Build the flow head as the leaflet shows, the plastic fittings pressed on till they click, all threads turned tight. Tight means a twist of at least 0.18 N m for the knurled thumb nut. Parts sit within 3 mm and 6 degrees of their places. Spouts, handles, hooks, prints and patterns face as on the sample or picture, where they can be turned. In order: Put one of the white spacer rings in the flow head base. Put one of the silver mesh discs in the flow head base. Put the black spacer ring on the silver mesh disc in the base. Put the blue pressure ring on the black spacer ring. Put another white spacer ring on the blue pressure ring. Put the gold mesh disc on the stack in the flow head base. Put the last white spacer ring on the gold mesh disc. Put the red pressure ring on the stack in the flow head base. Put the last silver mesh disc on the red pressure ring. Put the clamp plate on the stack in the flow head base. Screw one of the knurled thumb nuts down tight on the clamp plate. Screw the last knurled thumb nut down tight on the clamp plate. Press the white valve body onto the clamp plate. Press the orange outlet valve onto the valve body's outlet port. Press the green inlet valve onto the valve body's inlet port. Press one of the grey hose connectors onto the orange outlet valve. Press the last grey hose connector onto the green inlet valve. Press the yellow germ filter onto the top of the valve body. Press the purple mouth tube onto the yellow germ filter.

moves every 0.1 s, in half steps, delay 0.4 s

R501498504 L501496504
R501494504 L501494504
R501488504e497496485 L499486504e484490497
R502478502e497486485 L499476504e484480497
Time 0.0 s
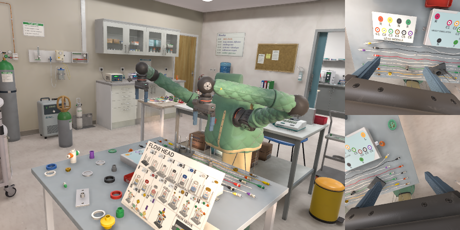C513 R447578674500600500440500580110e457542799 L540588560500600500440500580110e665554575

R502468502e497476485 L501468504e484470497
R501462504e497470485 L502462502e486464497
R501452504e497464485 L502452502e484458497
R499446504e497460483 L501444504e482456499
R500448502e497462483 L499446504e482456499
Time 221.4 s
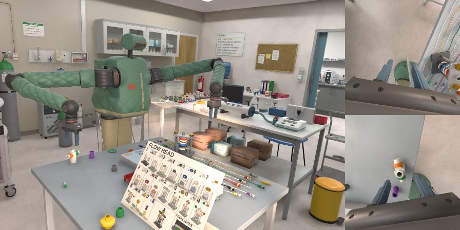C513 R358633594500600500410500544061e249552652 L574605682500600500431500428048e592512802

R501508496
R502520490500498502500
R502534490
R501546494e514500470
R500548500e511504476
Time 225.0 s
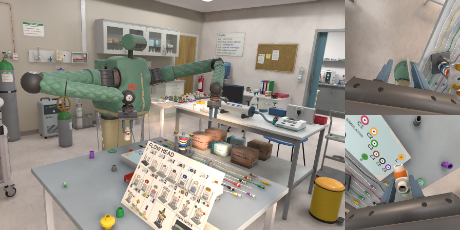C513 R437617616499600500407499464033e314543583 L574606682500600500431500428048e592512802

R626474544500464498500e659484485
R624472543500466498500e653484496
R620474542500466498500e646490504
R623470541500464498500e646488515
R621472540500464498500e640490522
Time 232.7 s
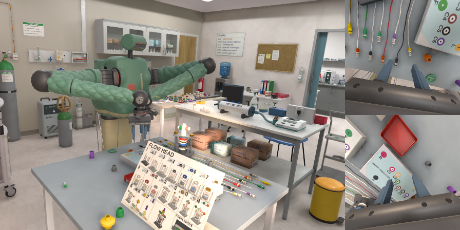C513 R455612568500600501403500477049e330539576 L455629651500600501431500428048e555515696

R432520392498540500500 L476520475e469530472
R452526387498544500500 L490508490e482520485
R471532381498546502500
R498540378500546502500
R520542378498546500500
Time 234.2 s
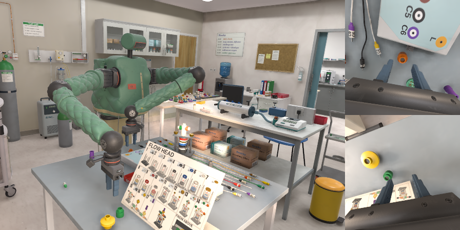C513 R442639482500600501436499577049e359551570 L437644633500600500431500428048e538528678

hold
hold
hold
hold
L503498505
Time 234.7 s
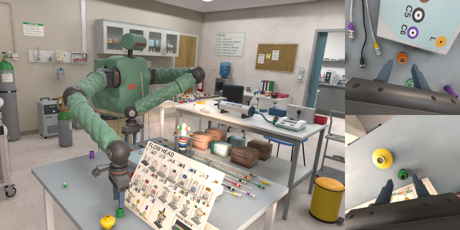C513 R451645472500600501448499585049e374556570 L436644633500600500431500428048e537528678

L505498505
L503498505
hold
hold
hold
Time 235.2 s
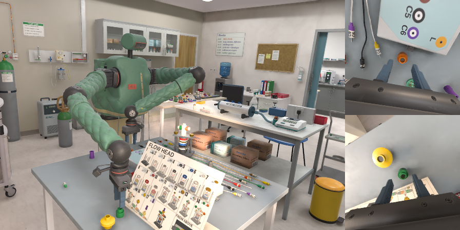C513 R452645472500600501448500585049e374556570 L437644633500600500431500428048e538528678

R501506504498500500488 L500510502500500500489
R503520505 L498524502
R501530506 L498534502
R499530504 L500534502
R499522504 L502528502
R499512504 L500516502
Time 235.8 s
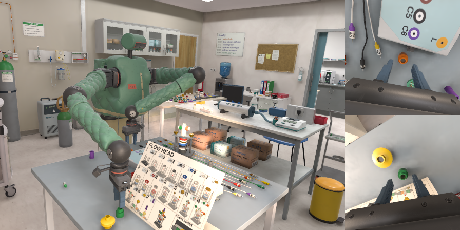C513 R452646472500600500448500585049e374556570 L437645633500600500431500428048e538529678

R497504506 L499506504
hold
R499494504
R500494502500500502474 L502498502498500500474
hold
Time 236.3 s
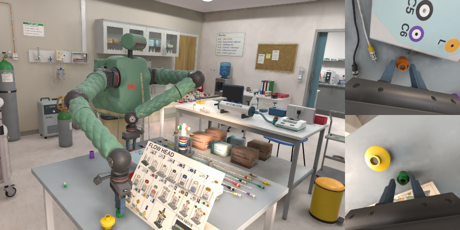C513 R452654472500600500448500585037e376560570 L437654632499600500431500428037e537535676

R501494504500500500500
hold
hold
hold
hold
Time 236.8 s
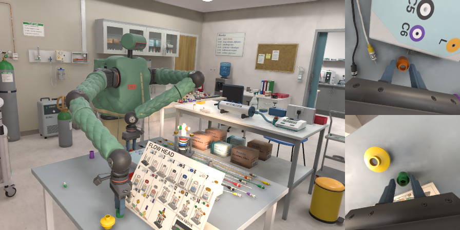C513 R452654472500600500448500585037e377560570 L437654633500600500431500428036e537535676

hold
R499478504 L499480504
R497460506 L501462504
R487442516500500498500 L508444512502496502500e516474515
R474434532503500496500e466480498 L516432525503492507500
R453440558508498491500e424476502 L534428549503482515500
R434448581510496488500e390478510 L554426569504472521500
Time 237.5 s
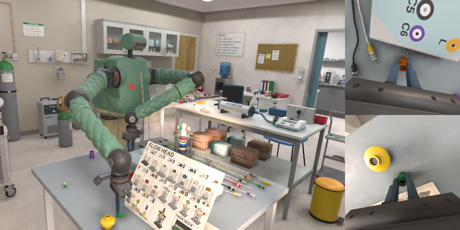C513 R452653472500600500448500585019e377560570 L437653633500600500431500428019e537534677

R422458593510496488500 L565434579506468523500
R419460599510496488500 L570434584505468525500
R423466600510496488500 L570438584506472523500
R429468601512498488500 L571440580506472521500e594504639
R439468609513498486500e402498537 L573442578506470523500e588504652
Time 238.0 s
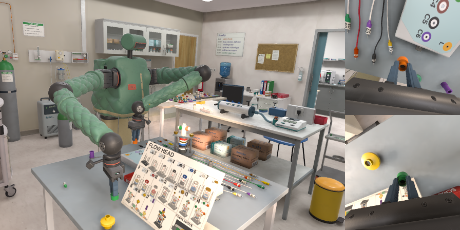C513 R443639484506600503446500584019e353551571 L444636642490599501441495419019e552525690

R456468616513496486500 L575448579506472523500e575506656
R482466621511496486500 L579454578506474521500e564498658
R505470619511496486500 L578462573505474519500e552506658
R525476618513496486500 L582468572504472521500e542524668
R542478613512496488500 L583472570506472521500e533536673
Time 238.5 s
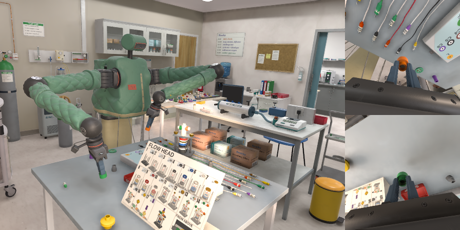C513 R424630510517598512444500583019e317548582 L464620663468595500468489406019e580524728

R555482608510496488500 L585476567506474521500e521540673
R565484601510496488500 L588482565504474521500e507542672
R573486601510496488500 L590486565504472521500e493542670
R579484602508496489500 L592490566506472521500e482544663
R579484602508496489500 L590494563505474519500e473538648
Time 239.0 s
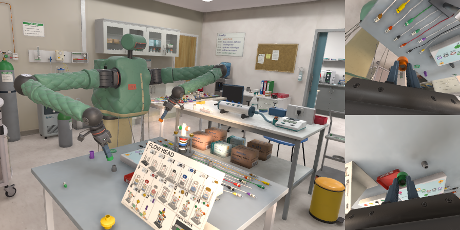C513 R426623542529593522441499581019e301547590 L486609682451587493496490401019e595526776

R579484602508498487500 L579496555503478517500e470528619
R576486597508498487500 L565496543503482515500
R564490583508498489500 L546498529502488511500
R552490569508498491500 L529498520501492506500
R536490547505498495500 L512498510
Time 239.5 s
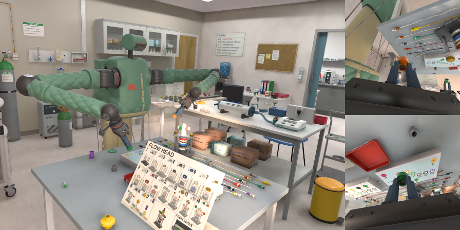C513 R446620569537588530438500579019e306548587 L510606699437576482523496403019e592537824

R522494533503498496500
hold
R499496504
hold
hold
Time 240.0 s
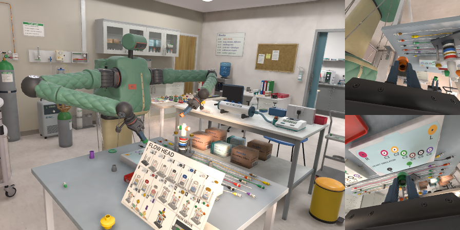C513 R463617589544583536437500577019e314549583 L522606707433570476533500406019e586541840

hold
hold
R500498502 L498498500
hold
hold
hold
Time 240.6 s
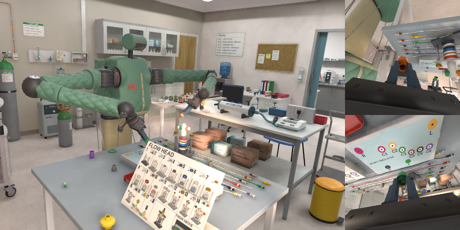C513 R464617591544582536436500577019e315549582 L522606707433570476533500406019e586541840

R499496504 B500501499
B499507494
B498516486
R501496504 L501498506500500500500 B498526478
B497535471
B496542464
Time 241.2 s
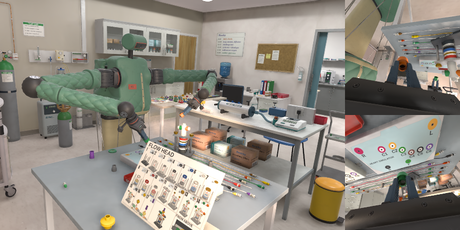C513 R464617591544582536437500577019e315549582 L522606706433571476533500406019e587541840

B496548459
B496553454
B496557451
B496559450
B496560449
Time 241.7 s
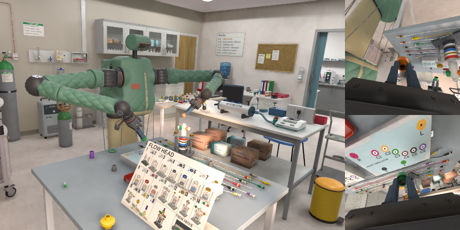C513 R459617597547582532444500583019e310549602 L527606707431571483524500403019e603541835

B495558450
B495554453
B496549457
B497544462
B497538468
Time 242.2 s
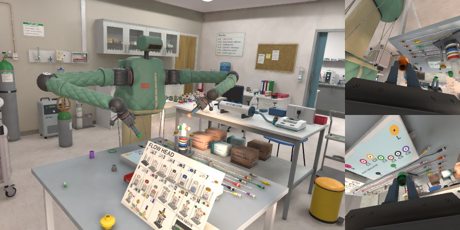C513 R451617610552582524458500591019e305549644 L536606707429571494508500400019e636541818

B497530474
B498520482
B499510491
B501506496
B503509492
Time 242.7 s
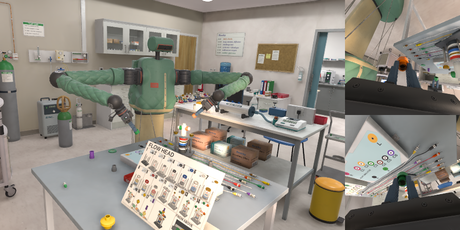C513 R445617625555582515474500596019e306549680 L545606707429570506492500400019e660541800

B505517484
B507526476
B510535469
B512542463
B515548456
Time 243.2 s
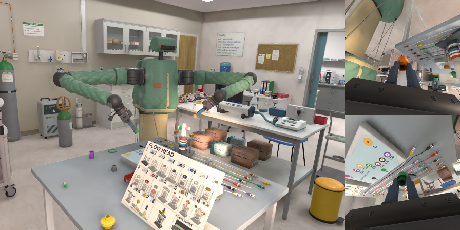C513 R443617629556582512479500598019e308549689 L547606705430571510486500401019e666541794

B516552452
B518556448
B519559446
B518559447
B518560445
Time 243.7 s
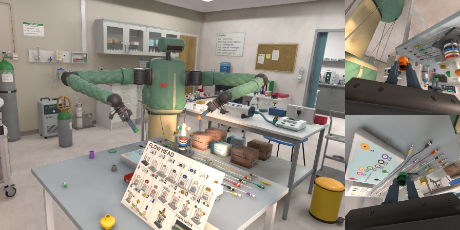C513 R443616633557582505491500600019e315549709 L556606696431570518474500403019e684541770

B518556449
B517554451
B515548456
B513543460
B511536467
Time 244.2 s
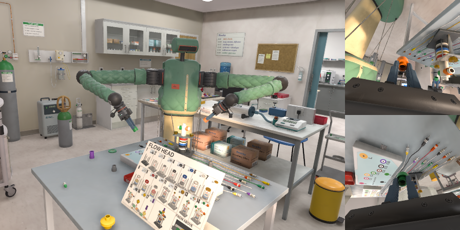C513 R441617639557582494511500599019e332549739 L564606678437571532455500411019e705541725

B508530473
B505520482
B503512489
hold
hold
